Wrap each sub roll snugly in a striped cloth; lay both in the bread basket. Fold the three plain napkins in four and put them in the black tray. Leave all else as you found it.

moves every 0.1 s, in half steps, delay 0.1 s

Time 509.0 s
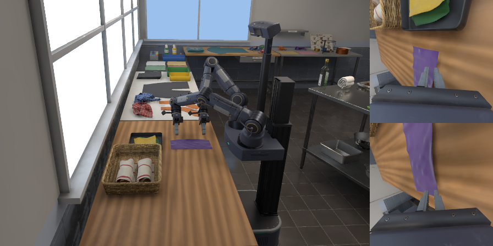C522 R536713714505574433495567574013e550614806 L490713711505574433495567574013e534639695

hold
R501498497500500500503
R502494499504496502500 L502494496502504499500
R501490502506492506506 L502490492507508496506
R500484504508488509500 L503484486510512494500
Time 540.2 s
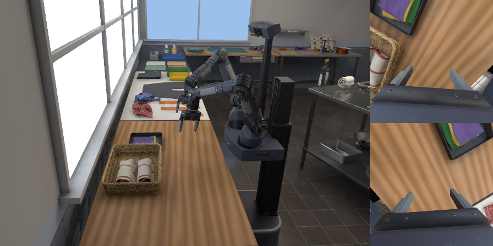C522 R505685735484599495408487537097e566593787 L510685664485599497584514552097e579599622

R561496532502524485500 L564496478504480488500
R558498532502522485504 L563498479504480488505
R552498529503518486500 L555498482504482488500
R540498522502514489500 L542498485502486489500
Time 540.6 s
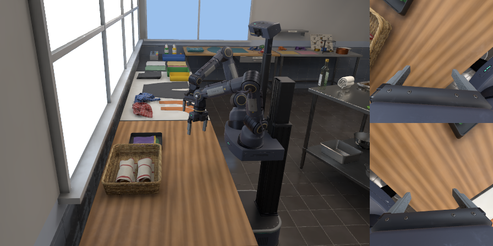C522 R517685741495600499415496552108e574591789 L524685659495600499576505565108e589595623

R531500516502510492500 L533498489502490492500
R520500509501508494500 L522498493501494494500
R510500505 L511500498
R504498502500500500500 L503500501
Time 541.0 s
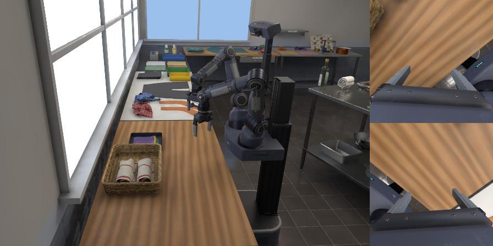C522 R523685744500600500419500559108e576591789 L529685657500600500571500570108e592594624

hold
hold
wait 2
R500500500
hold
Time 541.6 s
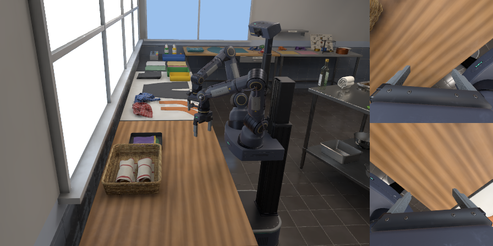C522 R523685745500600500419500558108e576590789 L529685657500600500572500570108e592594624

hold
hold
hold
hold
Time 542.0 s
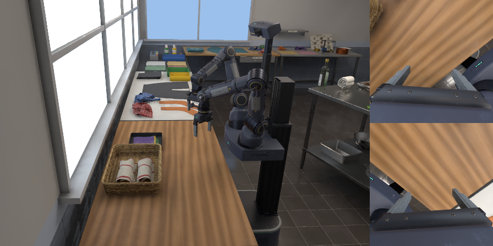C522 R522685745500600500419500558108e576591789 L529685657500600500572500570108e592594624

hold
hold
hold
hold
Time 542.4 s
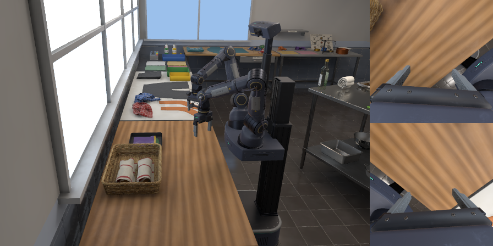C522 R522685745500600500419500558108e576591789 L529685657500600500572500570108e592594624

done
